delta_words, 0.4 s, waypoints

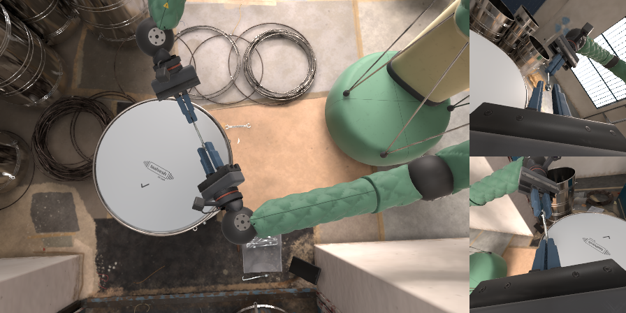R -108 787 226, 35 53 -77, -91 0 -42, 2. L -69 783 141, -41 16 90, 68 -60 42, 18. Camera 1534, 1 99 15, 100 -1 0

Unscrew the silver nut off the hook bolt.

R right 0 close 2 L away 1 tipnear 22 cw 8 tipleft 46
